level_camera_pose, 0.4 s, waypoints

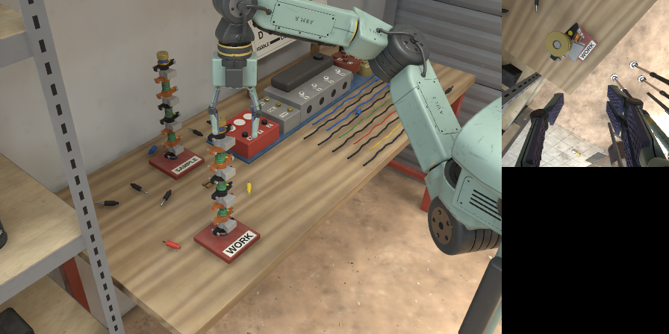R -30 562 871, -1 99 -13, 100 1 -1, 65. Base. Camera 1674, 0 61 79, 100 0 0
R492641468499599487600501499065 B500500500

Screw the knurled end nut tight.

R500641457499598480600500495065
